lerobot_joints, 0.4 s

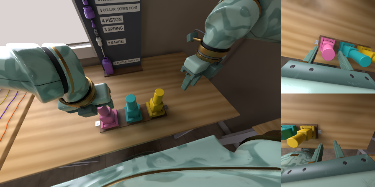R joints 112 67 -84 138 -115 121 17, 336 -253 172, 0 0 -100, 25 -97 0, 33. L joints 110 28 -88 138 126 -112 -34, 338 81 143, 21 -1 -98, -1 -100 1, 64. Torso joints 281. Base. Camera 159 -18 445, 55 -14 -82, -25 -97 0
{"right_j1.pos": 112.1, "right_j2.pos": 66.8, "right_j3.pos": -84.0, "right_j4.pos": 138.5, "right_j5.pos": -114.9, "right_j6.pos": 120.9, "right_j7.pos": 17.4, "right_grip.pos": 30, "left_j1.pos": 110.1, "left_j2.pos": 28.3, "left_j3.pos": -87.9, "left_j4.pos": 137.9, "left_j5.pos": 126.1, "left_j6.pos": -111.5, "left_j7.pos": -34.3, "left_grip.pos": 58, "t1.pos": 280.6, "forward.pos": 0.0, "left.pos": 0.0, "turn_left.pos": 0.0}

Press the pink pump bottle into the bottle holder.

{"right_j1.pos": 111.9, "right_j2.pos": 66.8, "right_j3.pos": -84.0, "right_j4.pos": 138.4, "right_j5.pos": -114.9, "right_j6.pos": 120.8, "right_j7.pos": 17.5, "right_grip.pos": 30, "left_j1.pos": 105.4, "left_j2.pos": 28.0, "left_j3.pos": -91.1, "left_j4.pos": 138.9, "left_j5.pos": 119.1, "left_j6.pos": -110.9, "left_j7.pos": -33.4, "left_grip.pos": 58, "t1.pos": 281.2, "forward.pos": 0.0, "left.pos": 0.0, "turn_left.pos": 0.0}
